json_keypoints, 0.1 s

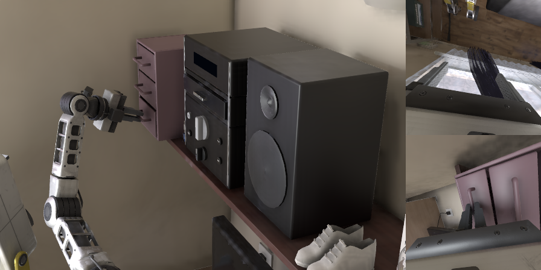R 472 -443 624, 25 -89 -38, 0 -39 92, 7. L 376 224 580, 0 0 -100, 0 100 0, 110. Camera -1048 -1 1208, 85 -36 -38, -39 -92 0
{"right": {"points": [442.2, -335.4, 669.2, 471.6, -437.3, 611.3, 471.6, -447.9, 636.4]}, "left": {"points": [375.4, 224.5, 699.8, 375.6, 289.3, 579.7, 375.6, 159.3, 580.0]}}

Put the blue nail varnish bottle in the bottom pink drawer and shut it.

{"right": {"points": [442.7, -364.5, 667.5, 471.8, -467.7, 612.6, 471.8, -475.6, 631.2]}, "left": {"points": [375.7, 222.3, 700.3, 375.8, 287.2, 580.3, 375.8, 157.2, 580.3]}}
